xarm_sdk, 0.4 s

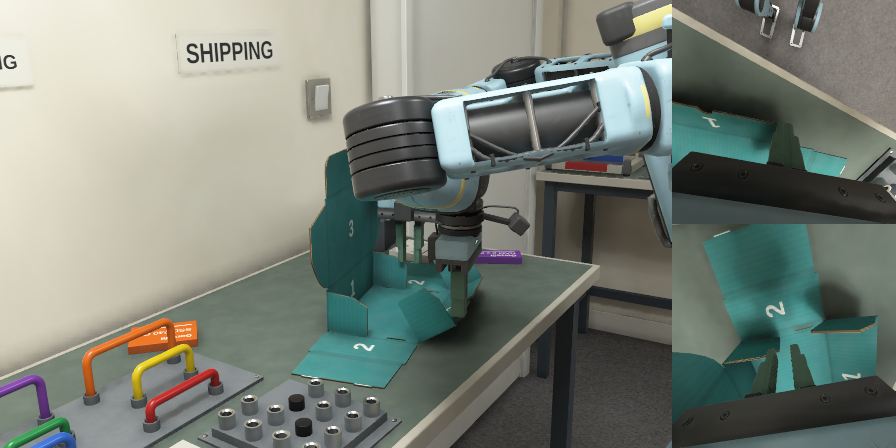R 501 -112 874, 1 1 -100, -100 -2 -1, 19. L 352 98 869, 0 0 -100, -5 100 0, 0. Base. Camera 104 1054 1265, 41 -87 -26, -91 -42 -4
right.set_servo_cartesian([501.4, -112.3, 873.5, -179.6, 0.4, -89.1])
right.set_gripper_position(147)
left.set_servo_cartesian([352.3, 98.3, 868.7, 179.9, 0.1, -177.1])
left.set_gripper_position(0)
base.move(0.0, 0.0, 0.0)

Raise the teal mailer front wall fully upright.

right.set_servo_cartesian([500.0, -112.9, 867.3, -179.8, 0.2, -89.2])
right.set_gripper_position(150)
left.set_servo_cartesian([386.8, 100.6, 884.9, 180.0, 0.3, -177.1])
left.set_gripper_position(3)
base.move(0.1, 0.0, 0.0)
